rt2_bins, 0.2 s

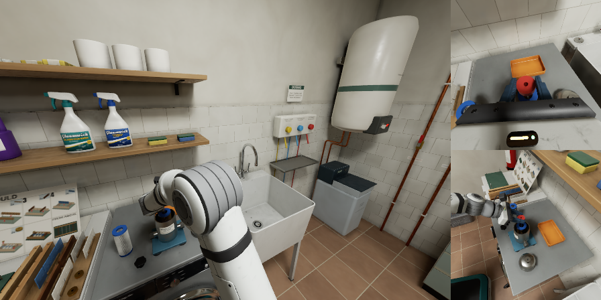R 682 276 242, 82 3 -57, 3 -100 0, 39. Camera 14 127 721, 91 -23 -33, -25 -97 0

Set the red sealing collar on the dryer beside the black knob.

0 123 135 141 127 127 130 254
